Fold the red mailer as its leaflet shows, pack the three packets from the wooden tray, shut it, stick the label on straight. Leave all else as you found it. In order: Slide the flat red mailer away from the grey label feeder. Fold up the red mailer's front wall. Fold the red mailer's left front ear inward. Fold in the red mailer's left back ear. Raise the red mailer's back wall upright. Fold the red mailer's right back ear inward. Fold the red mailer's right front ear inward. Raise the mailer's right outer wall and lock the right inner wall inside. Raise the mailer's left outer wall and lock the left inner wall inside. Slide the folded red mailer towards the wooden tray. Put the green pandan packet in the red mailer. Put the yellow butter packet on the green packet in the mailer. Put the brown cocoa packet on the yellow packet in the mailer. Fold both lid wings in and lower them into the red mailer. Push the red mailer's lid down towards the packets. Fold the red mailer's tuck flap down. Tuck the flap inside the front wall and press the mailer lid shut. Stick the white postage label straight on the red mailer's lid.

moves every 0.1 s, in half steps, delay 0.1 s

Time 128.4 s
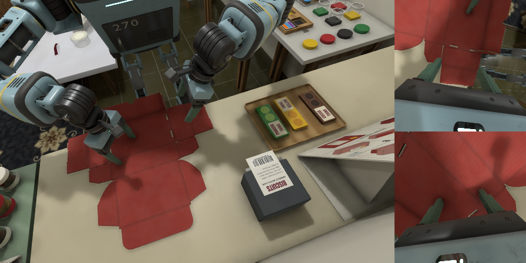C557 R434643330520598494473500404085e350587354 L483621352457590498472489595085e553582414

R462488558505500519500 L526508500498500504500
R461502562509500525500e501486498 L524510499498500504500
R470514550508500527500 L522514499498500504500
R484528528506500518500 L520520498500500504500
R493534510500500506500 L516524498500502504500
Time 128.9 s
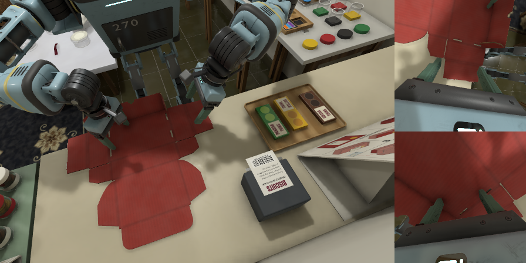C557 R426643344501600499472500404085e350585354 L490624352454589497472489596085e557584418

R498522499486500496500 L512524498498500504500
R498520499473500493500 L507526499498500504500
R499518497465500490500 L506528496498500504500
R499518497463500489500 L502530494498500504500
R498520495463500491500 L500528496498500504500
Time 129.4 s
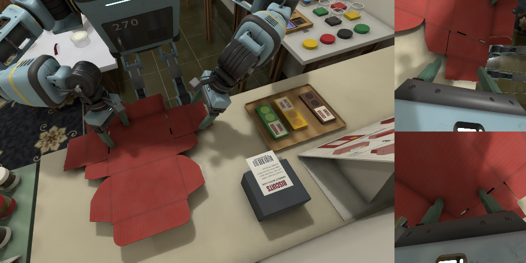C557 R426643344508598480472483406085e346586355 L492631352451587496473489596085e558589421

R498520495466500492500 L496528494e499508502
R499522493478500495500 L482524490
L467516486
L470490494
L481464503
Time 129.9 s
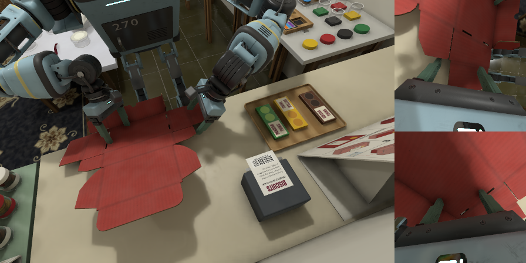C557 R426642345514592462470468410085e343587357 L487636351449586495473490596085e556592419

R501526492507502505500 L477452503501500498500
R501528492517500507500 L466456494502500494500
R500530494522500509500e517498492 L456470477505502489500
R500530494524500510500e521498492 L453488463507502483500e442468443
R500530496526500511500 L452508460509500480500e430472440
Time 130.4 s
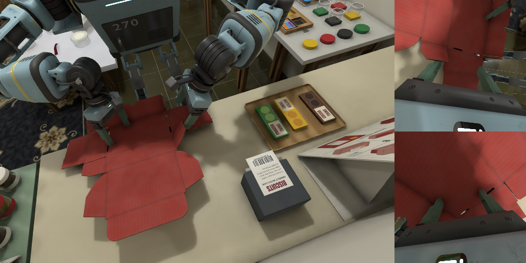C557 R426643344510597476471479406084e344586356 L479626349455589497473489596085e552586413

R499530497526500511500 L451524462507500479500e424484444
R499530497526500511500 L450544464508500477500e419494450
R500528500522500509500 L451558466508500475500e411500454
R499526502512500507500 L460560477508500475500
L471554486507500479500
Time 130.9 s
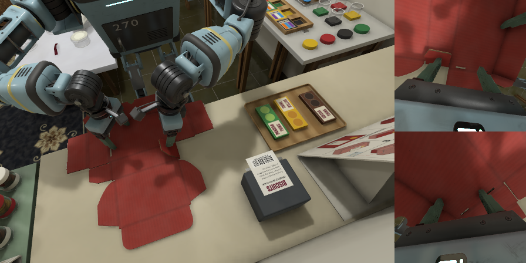C557 R426644344501600500472500404084e350585354 L466636340475597505471488595085e530582398

L484538491505500483500
L495518496503500488500
L503490499503500493500
L514468504503500493500
L533452510
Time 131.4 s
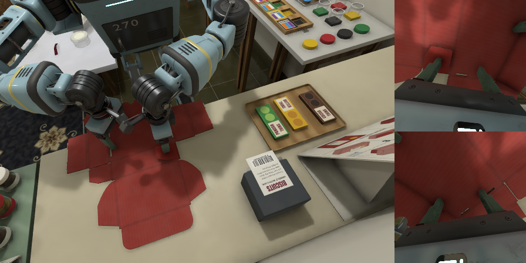C557 R426644344500600499472500404085e351585353 L464639339488599509469488594085e519583394

L553456514
L572482500503500497500e543482516
L573510481505502493525
L531526459504500491500
L479532452504500491500
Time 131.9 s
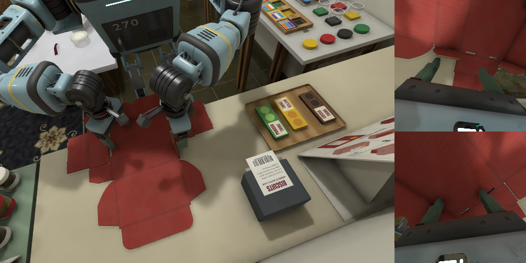C557 R426644344500600499472500404085e350585353 L479634338493599511468488594098e527577396

L466522477
L479506508
L491484522
L491468522
L490462524
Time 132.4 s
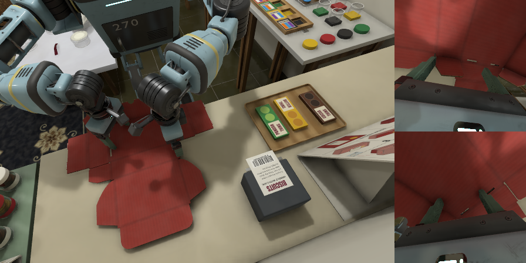C557 R426644344500600500473500404085e350585353 L474635336496599511468488594110e519579394

L488464528
L488468534e523478508
R498524499 L483478541
L482486542
L481492544
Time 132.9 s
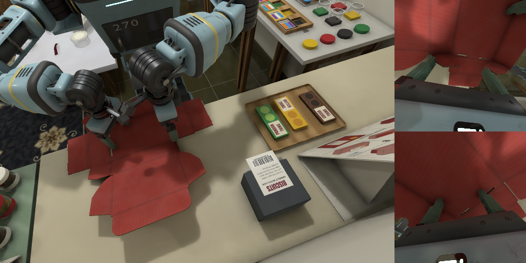C557 R426644344500600500474500403084e351585353 L471626344496599510467489594110e525573396

L482500547
L482506549
L482514547
L484522543504502502500
L488530538500504500500e513508505
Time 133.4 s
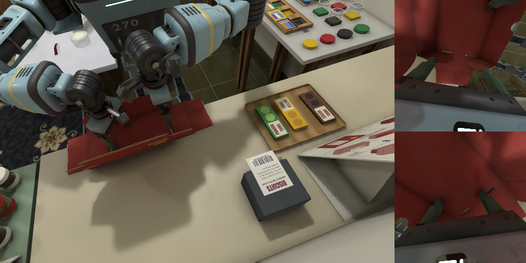C557 R426644344500600499474500403084e351585353 L467625356497599510468490594110e530573398

L493534527498506499497
L500534506
L505532487504504502480
L510534476
L508534477499500497477
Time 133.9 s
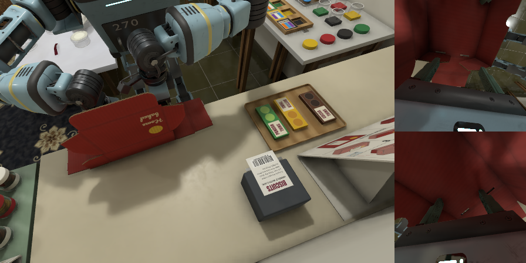C557 R426644344500600499474499403084e351585353 L466628359496600508471491595087e532574399

L508536477
L507534479498500499484
L508536482
L507532488
L507534490
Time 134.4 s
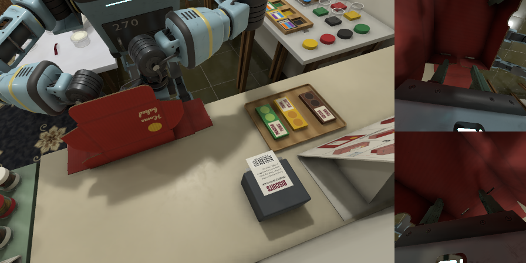C557 R426644344501600499474500404084e351585353 L467630356497600505471494596052e531575398

hold
hold
R490494498498502495460 L506532492503500499508
R483464495493500486460
R475446483488496477460 L505536493
R465450474486494472460
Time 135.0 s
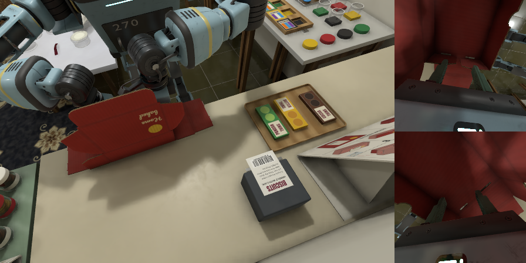C557 R424639344508600496474498403062e346584355 L467629355498600505471495596057e531575398

R454460465484494471460e406480552
R445466460484494471460
R439472455484494471500
R438478447483494473500
R462484445477492482500
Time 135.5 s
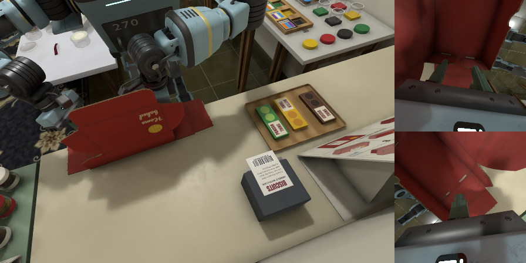C557 R409628335534592482478489403000e322580369 L467629355498600504471495596057e531574398

R496490444472492488500
R513496445469494491500
R514500445466494492500
R513506449466494492500
R515510450466494492500
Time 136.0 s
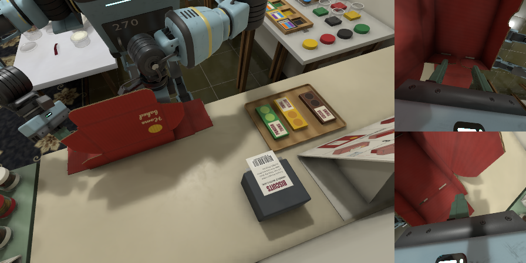C557 R408626321545580460483464408000e315581376 L467629355498600504471495596057e531574398

R520516448472494495500
R523524447480496496500e519510482
R520534458488498497500e518512484
R513542479497500497500
R497534518511508494500
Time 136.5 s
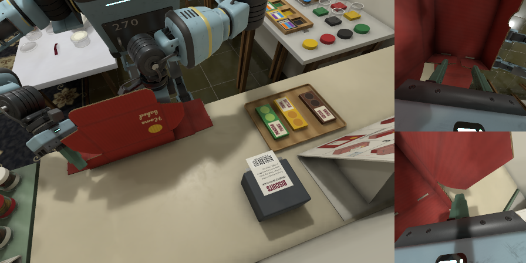C557 R413631310551569448485448416000e318584374 L467629355498600504471495596057e531574398

R483518549522516490500
R485514550525520487500
R494514534528520486500
R500514526528520486500
R502512525527520488500
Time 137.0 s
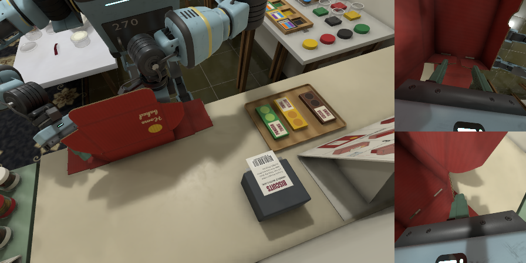C557 R411635320551573454467468411000e315585377 L467629356498600505471495596057e531574398

R509512525527520488500
R513510525526522489500
R521510526524524489500
R528508527523524488500
R534508523520524489500
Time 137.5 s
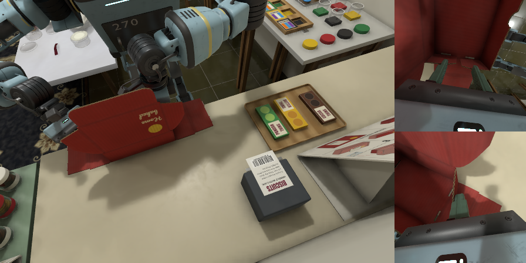C557 R414637329551577461446493416000e315586377 L467629356498600505471495596057e531574398

R539508516520526489500
R549508508520528489500e538516466
R557506498517528490500
R560506482515528489500
R556506471514528488500
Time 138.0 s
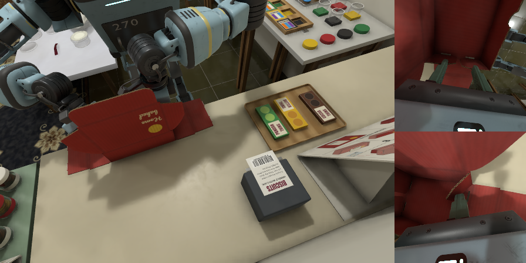C557 R426638332549578461427513433000e323591370 L467629355498600505471495596057e531574398

R538506473509522493500
R514500488506512496500
R480484522513506499500
R451466553525506502500
R432450558529506504500
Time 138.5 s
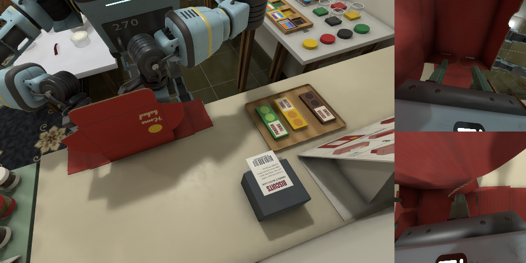C557 R429636332547580463418523447000e330594366 L467629355498600504471495596057e531574398

R422444550529506504500
R416452545529504504500
R411464545527504503500
R410484553525504502500
R416506560523504503500
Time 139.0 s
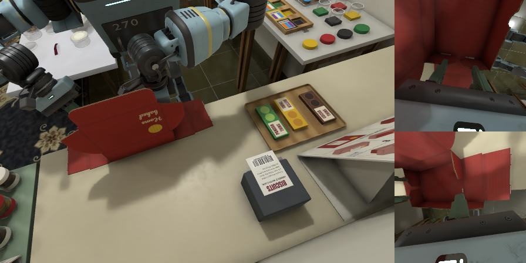C557 R407623347543589481415532459000e313582378 L467629355498600504471495596057e531574398

R440538559520502504500
R471564548518502503500
R502574510519504501500
R522564468519504501500e530530454
R532536440520498504500e546528433
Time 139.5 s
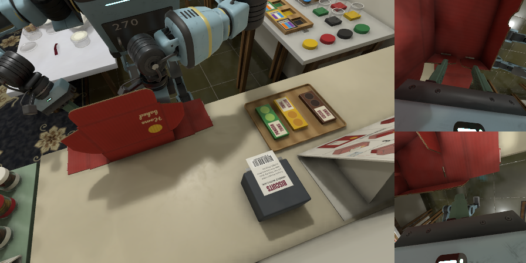C557 R398636357540591496413537468000e305579390 L467629355498600504471495596057e531574398

R537508429517494505500e560526425
R552496439515494506500
R567496459513494505500
R577498487513494505500
R575502512511496505500
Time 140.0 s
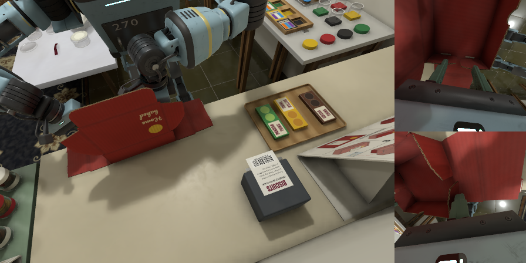C557 R411638344536593512413537469000e321587371 L467629355498600504471495596057e531574398

R563504540509496504500
R546506556510496502500
R524506547508498501500
R507502518502500501500
R499482476492504494500
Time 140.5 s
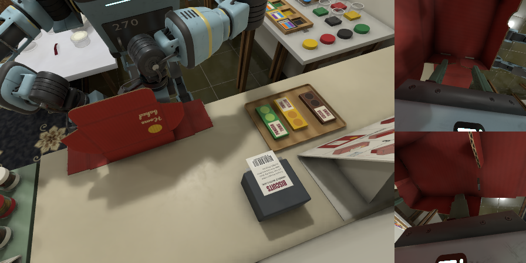C557 R423638354533592520412538470000e332591363 L467629355498600505472495596057e531574398

R494462441481508488500e478478510 L505536498504498500500
R472454432478512486500e459470524
R449456446479512487500e442470540
R428468465483510489500
R417484480485508489500
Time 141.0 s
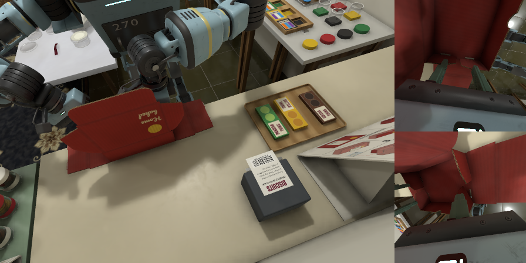C557 R416628342543590501414541470000e324585369 L467629355497600505472495596057e531575398

R414500492489506491500
R420508499490506493500
R450508500
R483506499
hold
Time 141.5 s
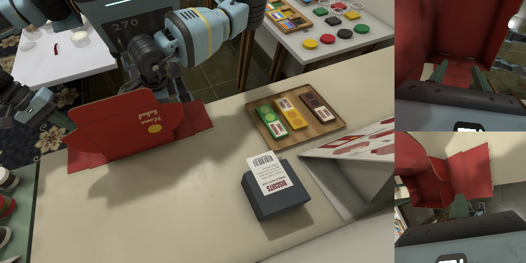C557 R397627342548587491415544470000e307579387 L467629355498600505471495596057e531575398

hold
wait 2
R500502494
R501504492
hold
hold
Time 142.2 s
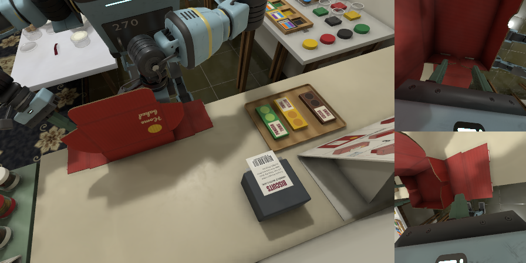C557 R397628341548587491415544470000e307580387 L467629355497600505471495596057e531575398

hold
R466512492503498499500
R429524487507496499500
R417538486509496499500
R426550486508496501500
R443566487508496501500
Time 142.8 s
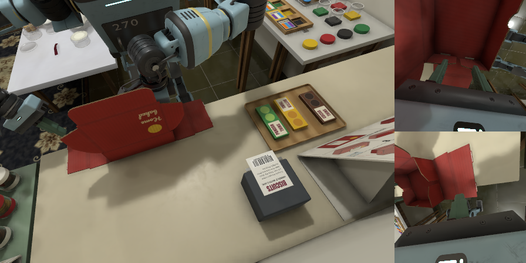C557 R385632340548587496416545470000e303577393 L467629355498600505471495596057e531575398

R462578488509496499500
R500578496509496499500
R532562502
R535512504497504492500
R521458502490510483500
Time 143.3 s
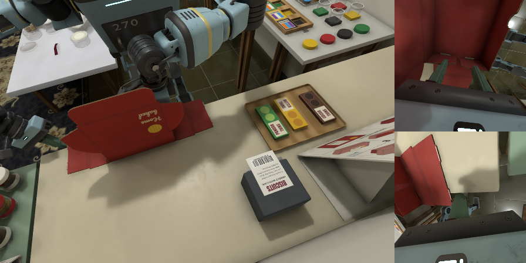C557 R380650339549587503417547471000e304581391 L467629355498600505471495596057e531575398

R516436498485516479500
R525438491481516479500
R535442474477518482500
R546444459477518488500
R555444456474518495500
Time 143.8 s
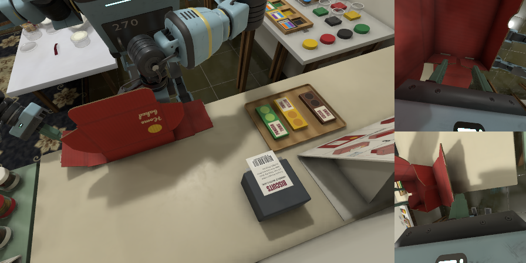C557 R386636337562576483422557473000e300575399 L467629355498600505471495596057e531575398

R562446457474518500520
R561452459475514507500
R558462461477510514540e533520442
R555476473479508519529
R550484484480508522525
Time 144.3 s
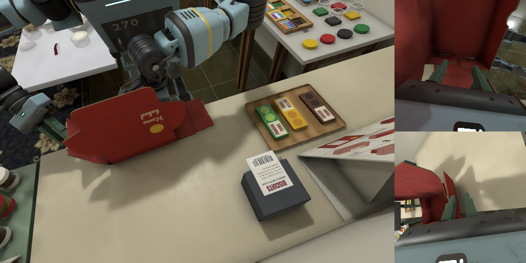C557 R401622327556571458417548471027e305579390 L467629355498600505471495595057e531575398

R547490496482506523500
R550494504485502524500
R548502510488500528500
R544508510490500528500
R537518509492500525500
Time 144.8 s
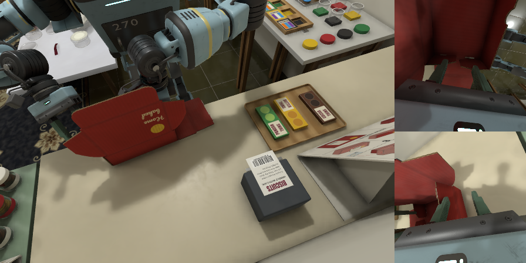C557 R414618327539573444409525468052e318585373 L467629355498600505471494596057e531575398

R534528508492500523500
R528538505492500523500
R522544505495500522500e547516470
R514546502498500514500e531514483
R509544499500500506495
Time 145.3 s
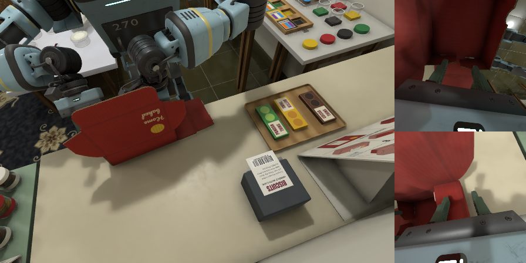C557 R422624330524575438406502467052e333590362 L467629355498600505471495596057e531575398

R505544498
R503546497502500501489
R497544497
R493542495501500503491
R493534495500500506500
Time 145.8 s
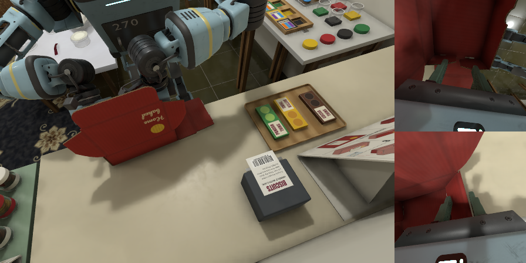C557 R424634330522575438406500467041e336595362 L467629355498600505471495596057e531575398

R493524495498500510477
R490514493499500508500
R486514492
R484514491
R487516490
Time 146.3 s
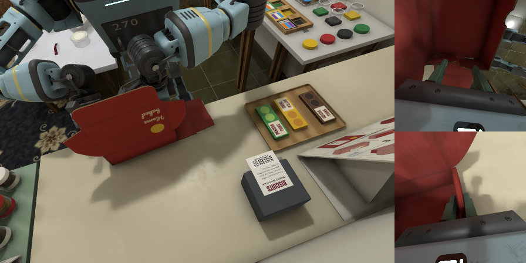C557 R422637330523574436406498465014e333596364 L467629355498600505471495596058e531575398

hold
R491514492
R491512492502506505497
hold
hold
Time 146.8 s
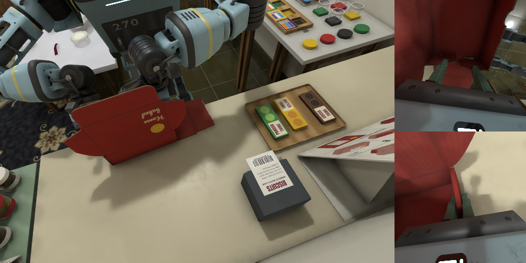C557 R421638330521574437406497465011e334596364 L467630355497600505471494596057e531575398

hold
R491520492
R491530492
R491540492501508507500e510510496
R491546492501510507500
R490544493
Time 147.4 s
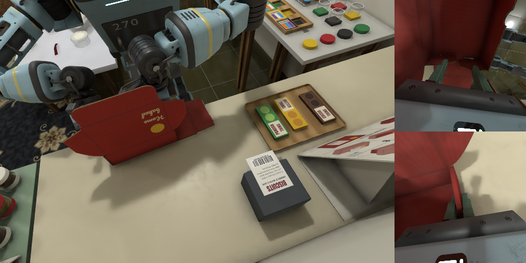C557 R422639330522574437407497464012e333596364 L467630355497600505471494596057e530575398

R490546493501512507500
hold
hold
R492542492
hold
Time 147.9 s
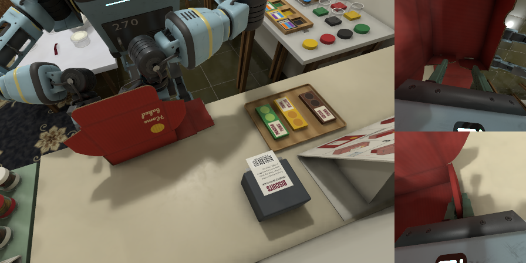C557 R421641330521575438406498465011e334596364 L467630355497600505471495596057e530575398

hold
R492534492498510506492
R492526492 L504530500
R492518492497510507500 L505518504497496503500
R491512492 L504504510487494505500
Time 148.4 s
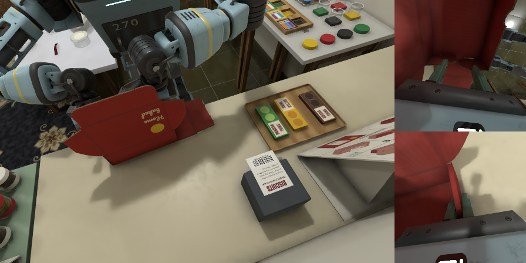C557 R421641330522576438406499465010e333596364 L467630355497600505471494596057e531575398

R491510492497510507504 L503490514483494508500
L500478515483492510460
R499502493 L503478512491482511460
R498492495 L507490509498472514460e531498520
R495492502 L509496510504468517460
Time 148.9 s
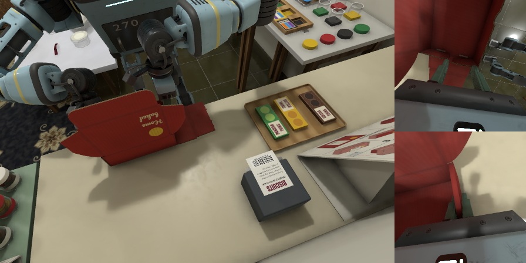C557 R421641330519576438405498468010e334597364 L468626358490599492463504593046e540574403

R493498510498502506504 L511496511504468517469
R493504517498500504500 L511496511504470517500
R494504515 L513496510504470517500
R494512508 L515498511506468518500
R497520503 L515498511506468516500
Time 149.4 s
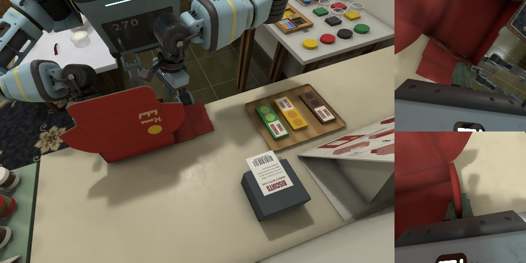C557 R420639332517575437405496470009e334596364 L471624361478597490438494578000e548576409

R498516499 L517498511505470515500
L519498510504470517500
R498512499 L522500509504468517500
L522502509504468517500e533508536
L522500509504470517500
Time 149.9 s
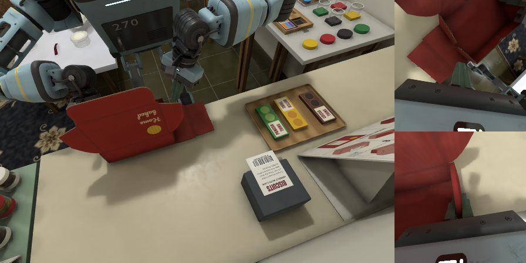C557 R419640333518576437405497469009e333597364 L476624364467593486419480556000e557580417

L526500511505470515500
L528502512505468515500
L526502511505470515500
L516502504502482510500
hold
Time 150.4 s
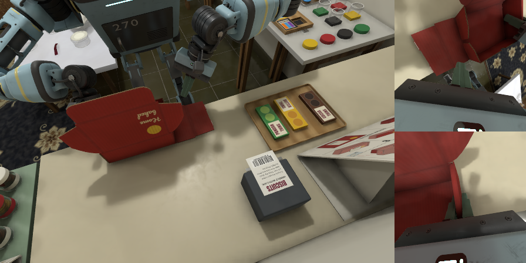C557 R419640333518576437405497469009e333597364 L482624368459588478411466529000e565583428

hold
hold
R498502499
R498494499
R498492499496498505500
R499496502498496504500
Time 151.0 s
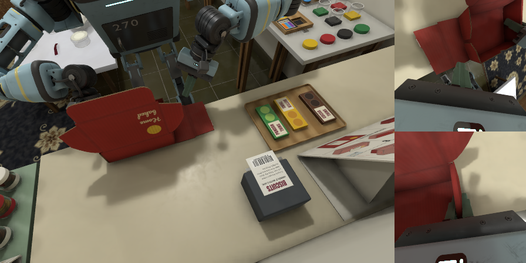C557 R419640333517576437405497470009e333597364 L483624367458588477411464527000e566583429

R500500504499494502500
R498502504499494502500e496492500
R498512504e500496500
R499518502
R498516499
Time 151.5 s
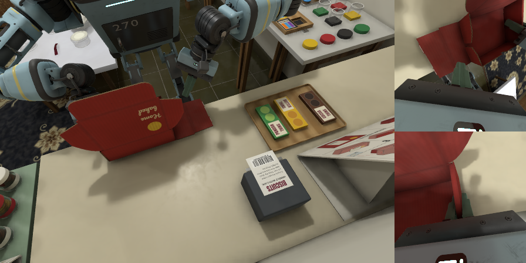C557 R419640334520576438406497466009e332596365 L483624367458588477411464527000e566583429

R498514499498500506500
hold
hold
L529516523505486504500
L557532546510474507500
L561544550512468507500
